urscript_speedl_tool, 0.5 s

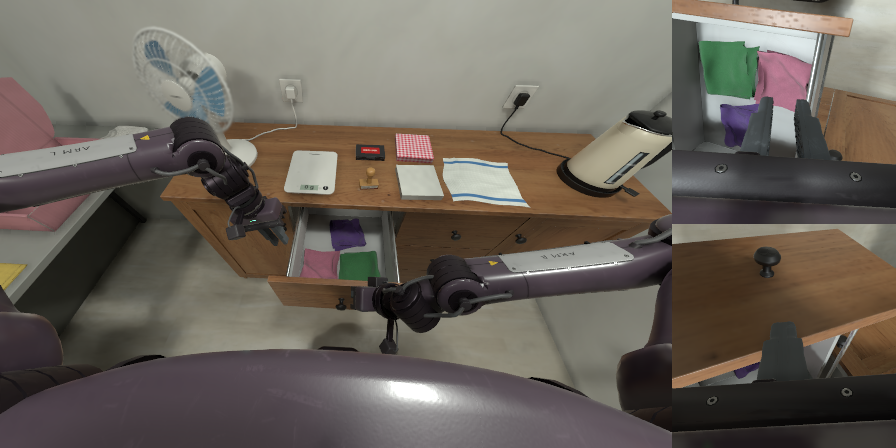R 52 572 186, -41 83 37, -91 -39 -12, 0. L -145 493 300, 31 95 -9, -95 31 2, 18. Base. Head 3 54. Camera 1359, 0 82 58, 100 0 0

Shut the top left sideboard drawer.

speedl(in_tool([0.025, -0.028, 0.054, 0.00, -0.05, -0.02]), a=5) # right
rq_move(255) # right
speedl(in_tool([0.000, 0.000, 0.000, 0.00, 0.00, 0.00]), a=5) # left
rq_move(213) # left
set_base([0.000, 0.000, 0.000])
set_head([0.00, 0.00])
